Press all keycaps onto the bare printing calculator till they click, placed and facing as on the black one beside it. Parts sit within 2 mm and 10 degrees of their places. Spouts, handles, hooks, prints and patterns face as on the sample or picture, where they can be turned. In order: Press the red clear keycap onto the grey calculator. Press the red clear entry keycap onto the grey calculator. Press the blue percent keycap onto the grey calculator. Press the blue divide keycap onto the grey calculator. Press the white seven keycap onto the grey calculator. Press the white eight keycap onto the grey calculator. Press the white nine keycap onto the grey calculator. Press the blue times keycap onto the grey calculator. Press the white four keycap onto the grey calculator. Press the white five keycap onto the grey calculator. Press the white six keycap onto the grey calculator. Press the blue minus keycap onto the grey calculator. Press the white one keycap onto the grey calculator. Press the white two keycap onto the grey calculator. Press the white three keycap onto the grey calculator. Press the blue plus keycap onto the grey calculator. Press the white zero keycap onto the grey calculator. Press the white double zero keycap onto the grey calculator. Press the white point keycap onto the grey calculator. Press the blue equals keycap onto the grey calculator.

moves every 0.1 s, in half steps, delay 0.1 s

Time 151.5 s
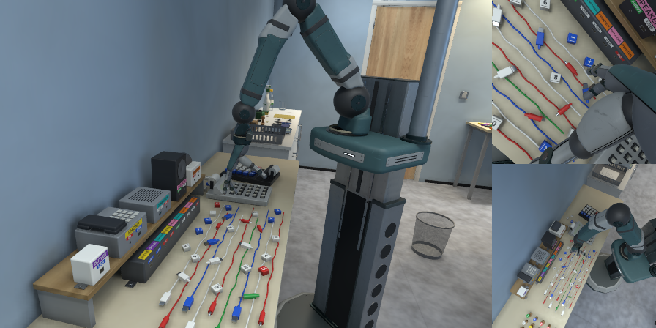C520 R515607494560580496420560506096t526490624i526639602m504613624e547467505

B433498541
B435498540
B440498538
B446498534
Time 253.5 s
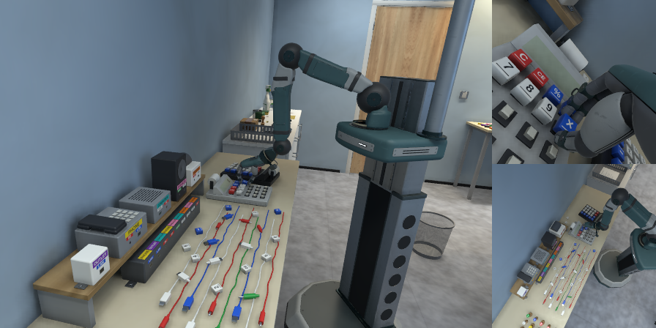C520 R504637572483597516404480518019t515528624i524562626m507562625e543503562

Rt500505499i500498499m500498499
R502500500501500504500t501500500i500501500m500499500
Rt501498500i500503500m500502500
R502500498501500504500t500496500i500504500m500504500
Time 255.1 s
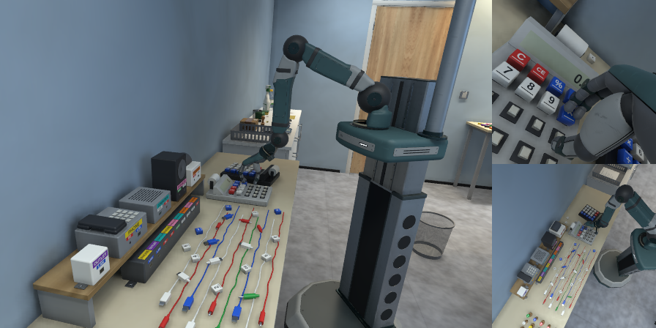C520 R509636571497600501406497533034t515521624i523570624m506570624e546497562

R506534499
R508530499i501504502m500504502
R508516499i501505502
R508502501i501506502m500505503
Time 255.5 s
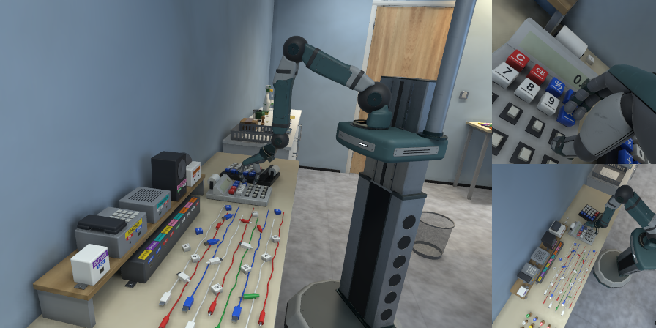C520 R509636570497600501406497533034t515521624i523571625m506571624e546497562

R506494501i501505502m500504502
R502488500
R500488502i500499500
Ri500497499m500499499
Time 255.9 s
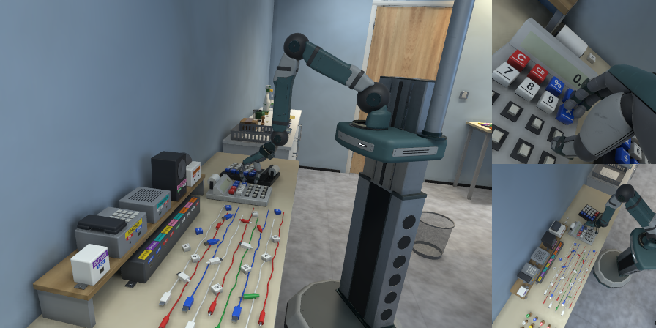C520 R510634570500600500405500533039t515521624i524575627m506575626e547494561

Rm500498499
hold
R500498498t500494500i500505500m500505500
R498488488500498500500
R492480472500492500500
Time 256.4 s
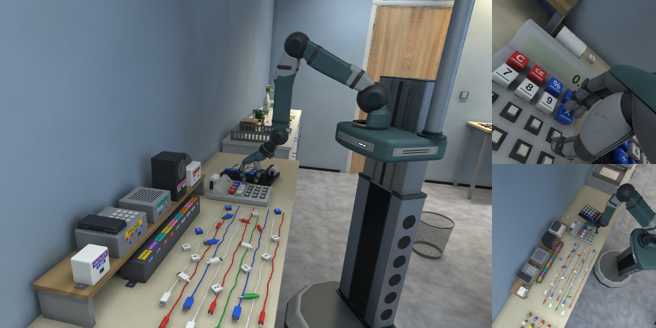C520 R510633569500600500405500532044t515518624i524576626m506577626e548493561

R482484438500484500500
R471494404500478502500
R464500385498472502500
R463502377498472502500
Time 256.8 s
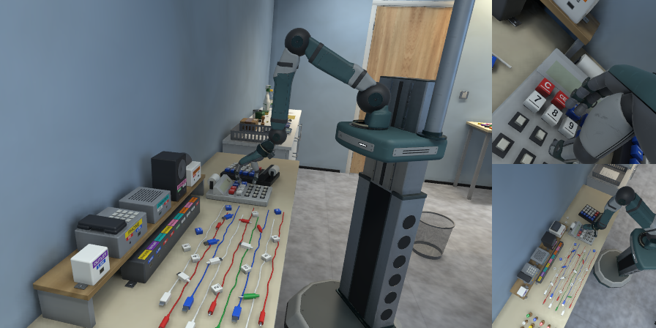C520 R504631552500600500401500517047t515516624i524577626m506579626e546491549

R463500375498472502500
R464500373498472502500
R464500373498472502500
R464500371498474500500
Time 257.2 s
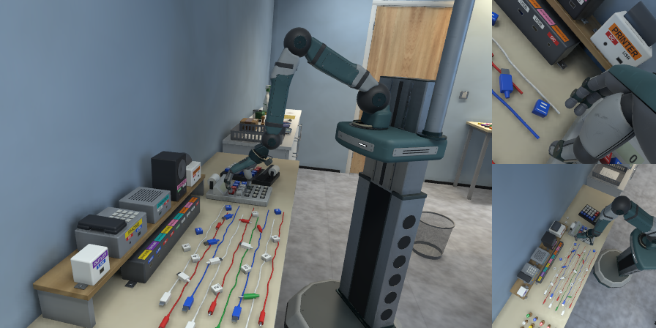C520 R497631526499600499400499496047t515516624i524578626m506579626e544493533

R464500373498476500500
R464500373498476502500
R464500373498478502500
R464500373498480502500
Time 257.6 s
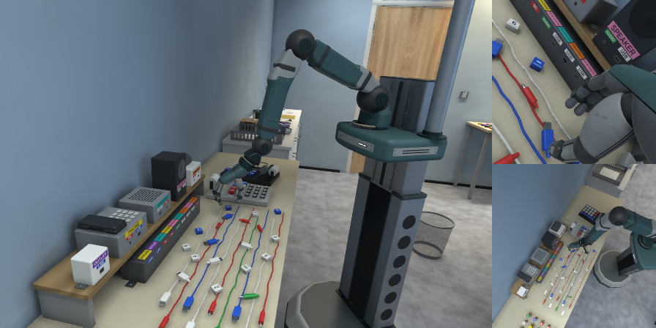C520 R489631500499600497402499478047t515516624i524578626m506579626e544496518

R463500375498480502500
R465500375498482502500
R465500375496484501500
R465500375496484499500
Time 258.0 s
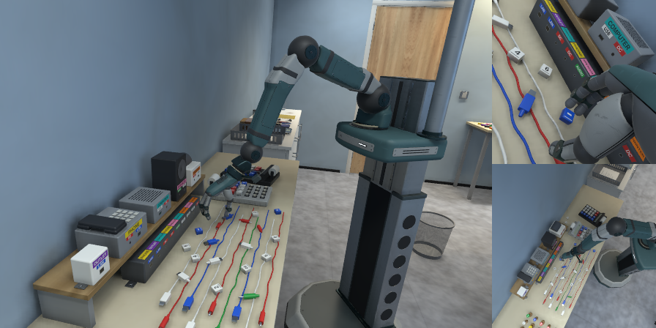C520 R481631473499600496406498465047t515516624i524578626m506579626e546502506

R465500375498484500500
R465504379498486502500
R470526396498490502500
R478546420498492502500
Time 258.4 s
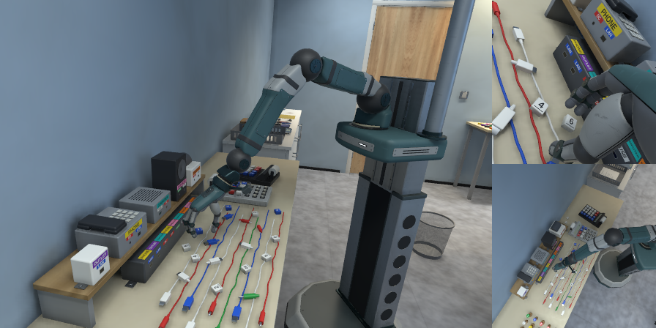C520 R473634449500600495410498456047t515516624i524578626m506579626e546514496

R487550453498496502500
R495542483
R500524498
R500508500
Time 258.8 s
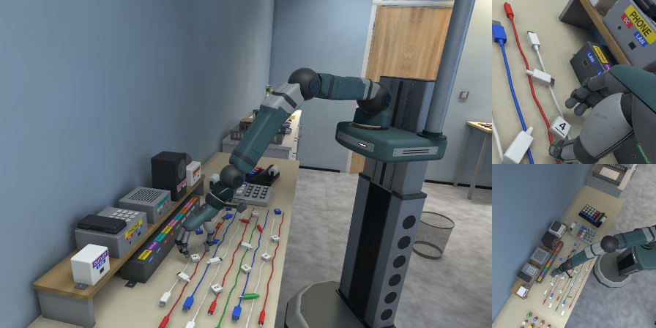C520 R472642442500600494411497454047t515516624i524578626m506579626e546525493

hold
hold
R498508502t500507500i500494500m500494500
R496516501
R496520501i500494500m500494500
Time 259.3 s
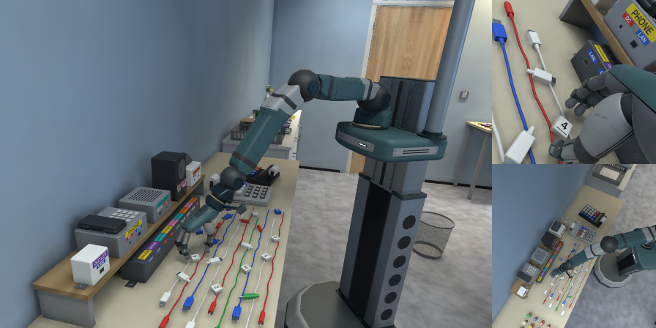C520 R471643442500600494411497454042t515518624i524575626m506576626e545527493

R496516501t500505500i500494500m500494500
R498510502t500504500i500494500m500494500
R498504500t500504500i500494500m500494500
Rt500504500i499494500m500494500
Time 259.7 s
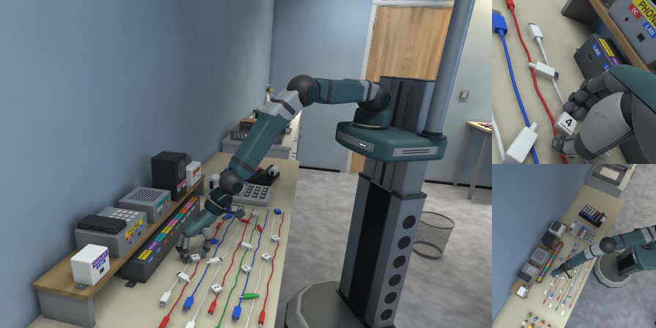C520 R471646442500600494411497454028t515525624i524567626m506568626e545529493

R498500500t500504500i499494500m500494500
Rt500505500i500494500m500494500
Rt500500499i500498500m500494500
Rt500503499i500497499m500498499
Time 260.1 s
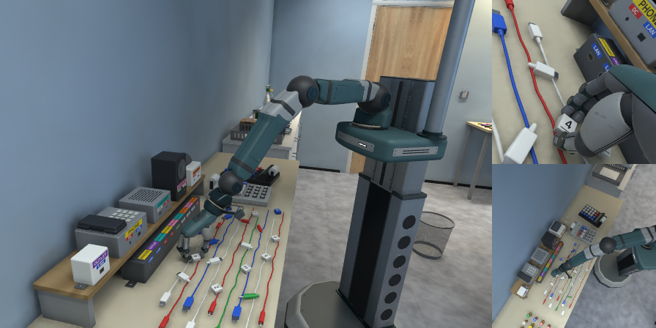C520 R470646442500600494411497454020t515527625i524562626m506562626e545530493

R500500500t501507498i499496498m500498498
R500496500t501512497i499495498m500497497
R502482502
R504462513500502500500
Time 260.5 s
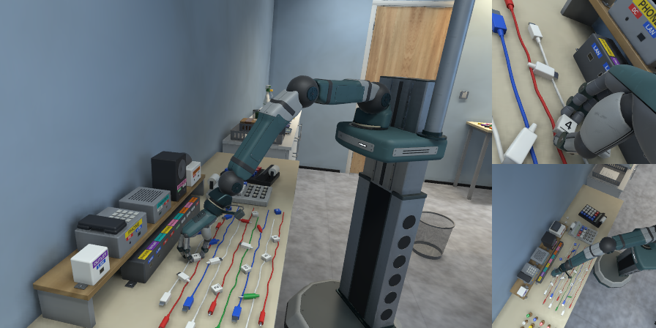C520 R470646442500600494411497454019t515527624i524561625m507562625e545528493

R514438541500504502500t501510498
R525428571497508504500
R535448597497512504500
R541478612497514504500
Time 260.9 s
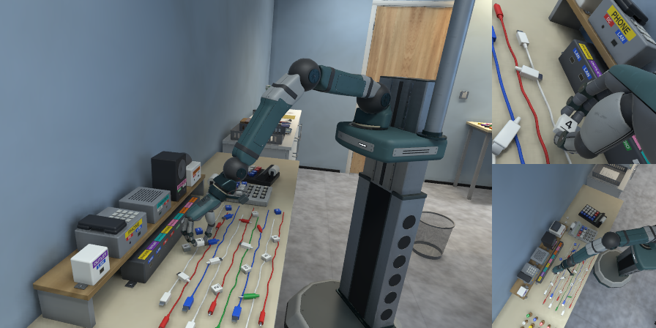C520 R474633453497600492409494458019t515528624i524561625m507562625e546510499

R542496618499516504500
R542502618499516504500
R541502620499518504500
R541500620499520504500
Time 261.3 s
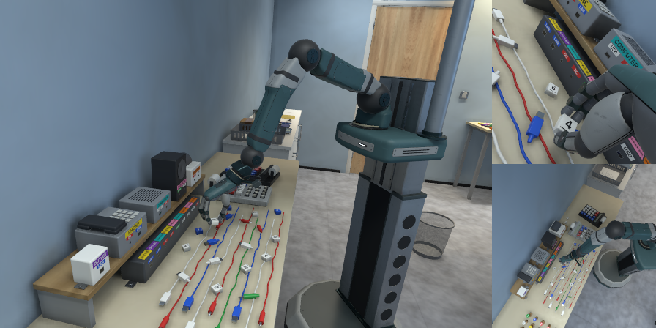C520 R483632477493599491405490469019t515528624i524561625m507562625e545501509

R541500620499520504500
R541502620499520504500
R541502620499522504500
R539500620499524504500
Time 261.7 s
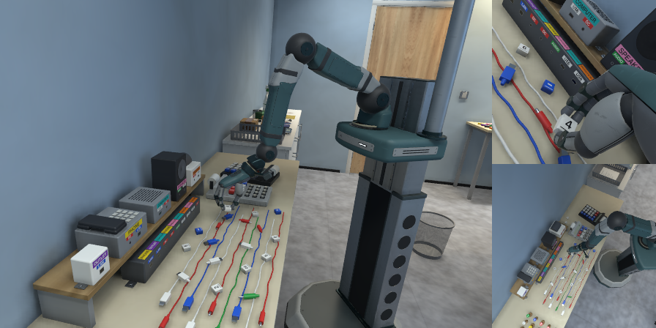C520 R492632502488599491402487484019t515528624i524561625m507562625e543497521

R541500620499526506500
R541502620501526506500
R541502620501526504500
R540502616501528504500
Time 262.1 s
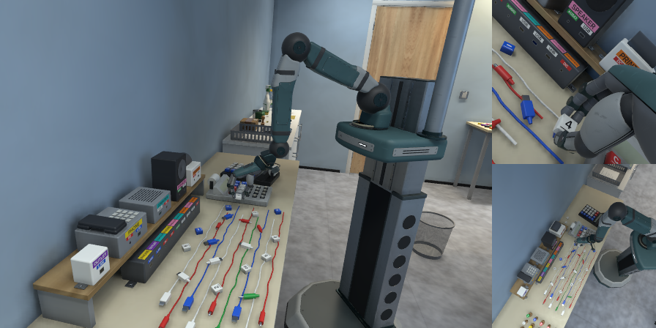C520 R501632527482598494402482503019t515528624i524561625m507562625e542497535

R535500599501524504500
R528502577501520504500
R515512545
R505522519502504500500
